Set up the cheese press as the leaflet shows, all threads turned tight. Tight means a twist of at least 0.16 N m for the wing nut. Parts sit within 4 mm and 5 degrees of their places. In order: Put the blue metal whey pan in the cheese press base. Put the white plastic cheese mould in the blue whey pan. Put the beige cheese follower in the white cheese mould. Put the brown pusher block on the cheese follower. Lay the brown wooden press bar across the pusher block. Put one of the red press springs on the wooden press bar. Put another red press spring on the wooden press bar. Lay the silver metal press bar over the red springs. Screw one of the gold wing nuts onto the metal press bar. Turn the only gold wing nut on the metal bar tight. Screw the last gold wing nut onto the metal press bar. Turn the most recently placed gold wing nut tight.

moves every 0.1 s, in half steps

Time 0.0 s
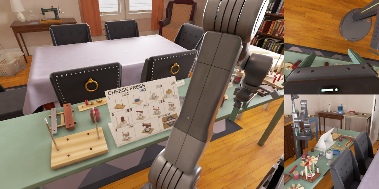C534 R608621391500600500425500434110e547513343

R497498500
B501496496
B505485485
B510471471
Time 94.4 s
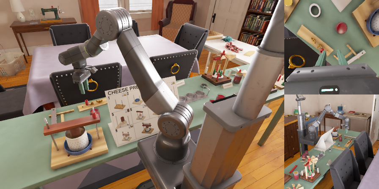C534 R415641464500600499476499403036e474534411

R458570593503496500500
R465570575
R478570547
R489566521
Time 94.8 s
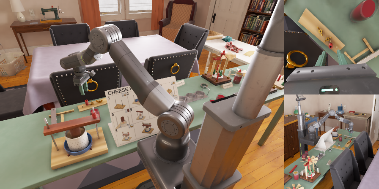C534 R408656480500600500477500403036e464551423

R496552505
R502536499
R503518498
hold
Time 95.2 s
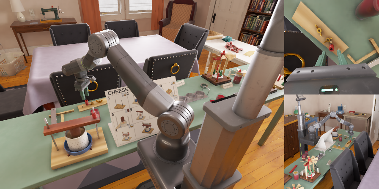C534 R407665481500600500477500403036e461555425

hold
hold
hold
hold
R502496499
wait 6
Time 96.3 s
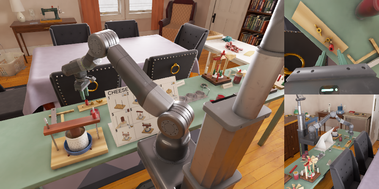C534 R407665481500600500477500403036e461555425

R504508499
R506522501
R504538499
R504546499
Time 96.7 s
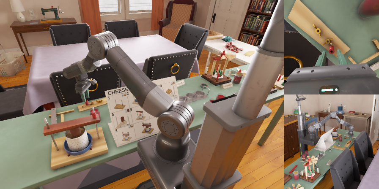C534 R408671481500600500477500403036e460557426

R503540498
R503528500
R502514499
hold
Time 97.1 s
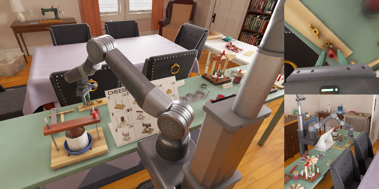C534 R408676481500600500477500403036e458561427

hold
hold
R503498500500500500464
hold
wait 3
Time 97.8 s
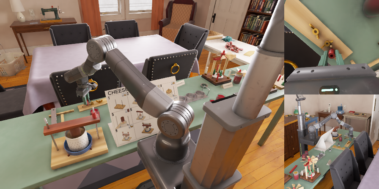C534 R408676481500600500477500403019e458561427

hold
R502494499
R502484499
R502470499
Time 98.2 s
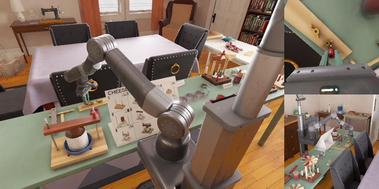C534 R408674481500600500477500403019e459560427

R502448499
R503426498
R503400498
R503386490
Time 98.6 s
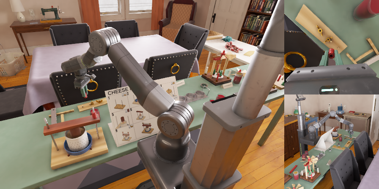C534 R408657481500600501477500403019e463552424

R499388460
R494402424
R491418398
R493430387
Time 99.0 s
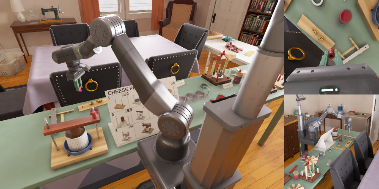C534 R406637464500600501477501403019e469539412

R492440382
R491444381
R491448378
R493450377
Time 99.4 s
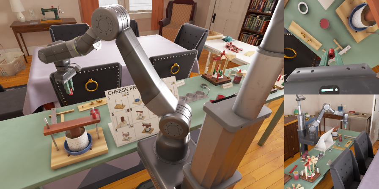C534 R404626438500600501477501403019e476528397

R493450377
R491448378
R491450378
R491450378
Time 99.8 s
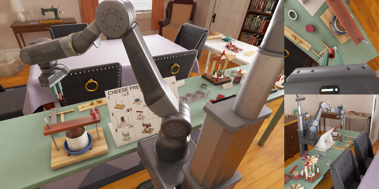C534 R402615412500600501477501403019e482522384

R489450379
R490454383
R493466397
R495480415
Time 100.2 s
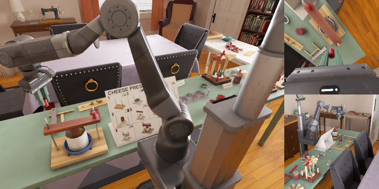C534 R399607388500600501477501403019e486519374

R497496444
R498510468
R500510487
hold
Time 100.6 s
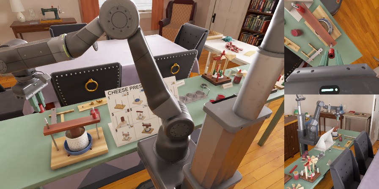C534 R399608382500600500477500403019e486519371

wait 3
R501500502
R502500503
hold
hold
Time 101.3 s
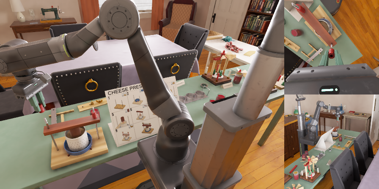C534 R399608382500600500477500403019e486519371

hold
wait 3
R503512500
R503526500
R500536500
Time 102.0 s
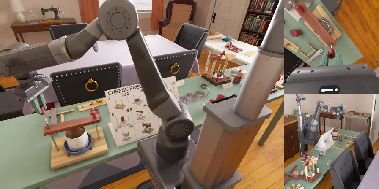C534 R399612382500600500477500403019e485520371

R500536500
R503528500
R503518500498500501500
R503514500
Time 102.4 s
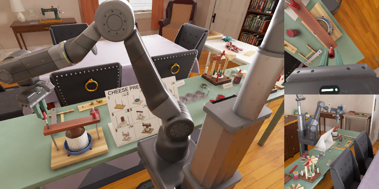C534 R399618382500600500477500403019e483521371

R503520500
R503530500
R503540500
R501546502
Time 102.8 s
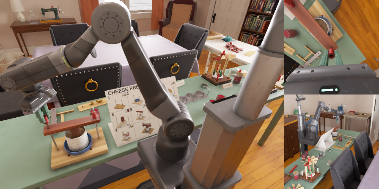C534 R399625382500600500477500403019e481522371

R501546502
R502536499
R503526500
R503512500
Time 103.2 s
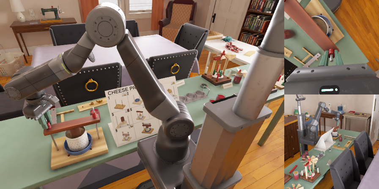C534 R399633382500600500477500403019e477525371

hold
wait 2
R503498500500500500525
hold
hold
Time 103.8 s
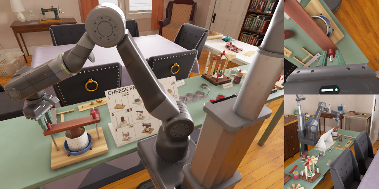C534 R399633382500600500477500403037e477525371

hold
hold
hold
R500496500
R500484500
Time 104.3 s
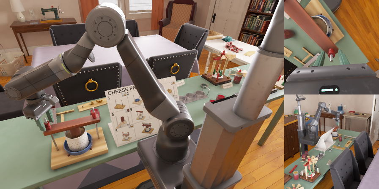C534 R399632382500600500477500403044e477525371

R503468500
R503442500
R499424506
R483434536500510500500
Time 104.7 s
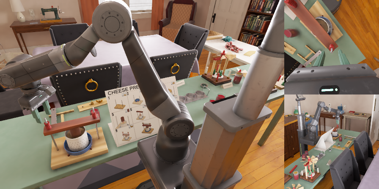C534 R398620383499600500477500403044e481522371

R465464573500524500500
R452514595499536498500
R449550603500546500500
R447568605500550500500
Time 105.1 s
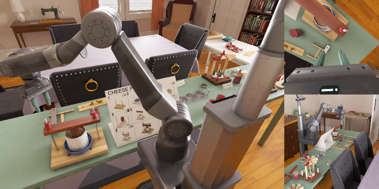C534 R388624403500600499450500413044e472528379

R449570603501550502500
R449572603501550502500
R449572603501550502500
R449576601500550500500
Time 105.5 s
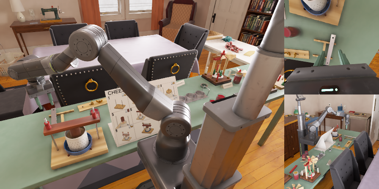C534 R376640425500600499422500438044e457543391

R454580594500548500500
R465588573501538502500
R477594546501524502500
R490586520501510502500
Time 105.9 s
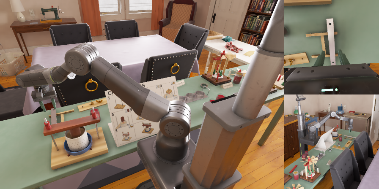C534 R369659439501600499409500458044e446562401

R496572505
R502550499
R503536498
R502516499
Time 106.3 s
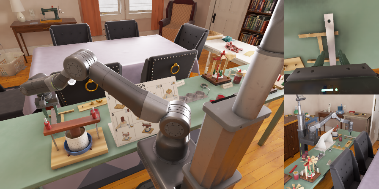C534 R369670439500600499409500458044e442568402

R502504499
hold
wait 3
R503498498
hold
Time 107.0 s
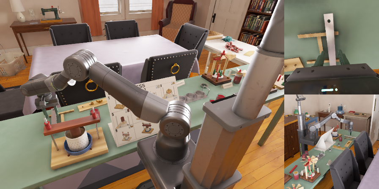C534 R369670439500600499409500458044e442569402

hold
hold
R502504499
R502514499
R503526498
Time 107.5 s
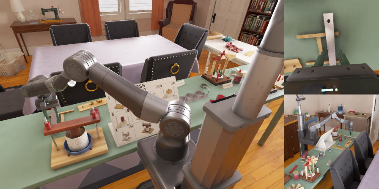C534 R369673439500600499409500458044e442570402

R504532499500502500500
R503528500
R502520499
R502508499
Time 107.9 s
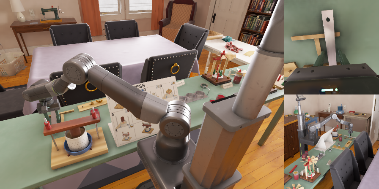C534 R369678439500600499409500459044e440573402

hold
hold
R503498500501500502460
R502498499501500502460
R502496499500500500460
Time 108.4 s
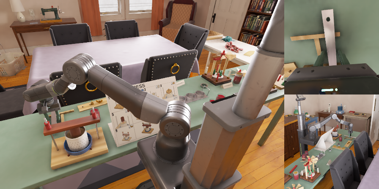C534 R369679439500600500409500459044e440573402

hold
R503498500500500500468
hold
R502492499
R502478499
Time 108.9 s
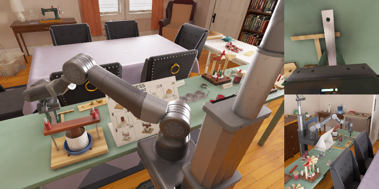C534 R369678439500600500409500459027e440573402

R502456499
R504434499
R504412499
R505388496500498500500
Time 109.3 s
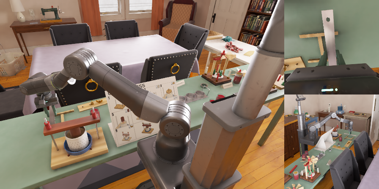C534 R369665439500600500409500459027e444566401

R518382484500486500500
R538394468500468500500
R551412455500454500500
R556428449500448500500
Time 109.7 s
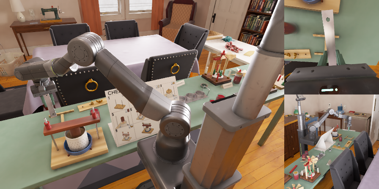C534 R375643433499600500419499441027e453549396

R559440449500446500500
R561446448500446500500
R561448445502446499500
R561450445502446499500
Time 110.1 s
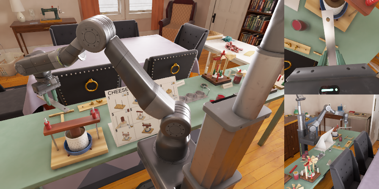C534 R388632422499600500449500414027e466534389

R563452444499446498500
R564454445499446498500
R565456444500446500500
R565456444500446500500
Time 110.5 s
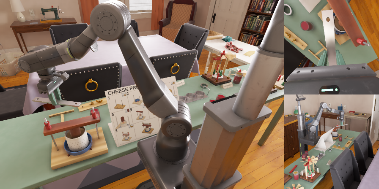C534 R401622410500600500488500401027e480523383

R564458442500446500500
R564460442499446498500
R563466444499454498500
R562472447500464500500
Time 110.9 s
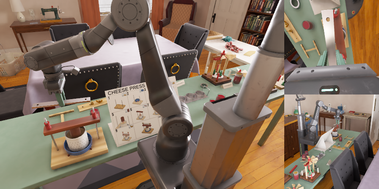C534 R414614398500600500526500403027e495515377

R552486457500476500500
R535502470500488500500
R517510486499496498500
hold
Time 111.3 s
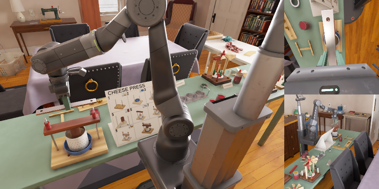C534 R422614391500600500537500407027e503512375

hold
hold
hold
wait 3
R501500502
